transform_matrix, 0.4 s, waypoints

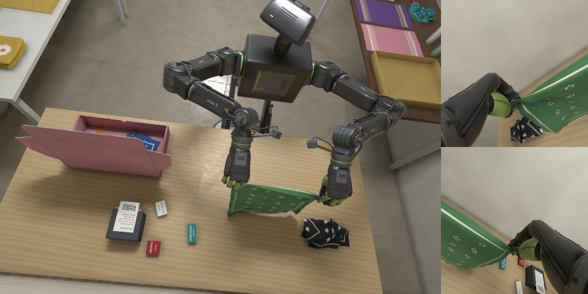R 601 -142 322, 26 -1 -96, 96 -1 26, 0, tips 13 45 124, 22 50 126, 3 52 126, -13 47 122, -28 49 109. L 616 143 311, 25 1 -97, -97 1 -25, 0, tips 14 -41 124, 22 -50 126, 4 -49 126, -13 -47 121, -28 -49 110. Base. Camera 835 -256 1082, -43 5 -90, -8 99 10
right matrix: 0.012 0.965 0.262 0.601 1.000 -0.011 -0.008 -0.142 -0.004 0.262 -0.965 0.322; gripper: 0.000; thumb: 0.013 0.045 0.124; index: 0.022 0.050 0.126; middle: 0.003 0.052 0.126; ring: -0.013 0.047 0.122; little: -0.028 0.049 0.109
left matrix: -0.006 -0.967 0.255 0.616 -1.000 0.008 0.005 0.143 -0.007 -0.255 -0.967 0.311; gripper: 0.000; thumb: 0.014 -0.041 0.124; index: 0.022 -0.050 0.126; middle: 0.004 -0.049 0.126; ring: -0.013 -0.047 0.121; little: -0.028 -0.049 0.110
base: 0.000 0.000 0.000

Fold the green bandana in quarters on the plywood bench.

right matrix: 0.012 0.989 0.148 0.554 1.000 -0.011 -0.008 -0.141 -0.007 0.148 -0.989 0.274; thumb: 0.019 0.078 0.108; index: 0.019 0.030 0.117; middle: 0.005 0.041 0.121
left matrix: -0.007 -0.990 0.141 0.570 -1.000 0.007 0.006 0.144 -0.007 -0.141 -0.990 0.261; thumb: 0.019 -0.072 0.108; index: 0.019 -0.032 0.117; middle: 0.005 -0.038 0.120; little: -0.028 -0.049 0.109
base: 0.000 0.001 0.000
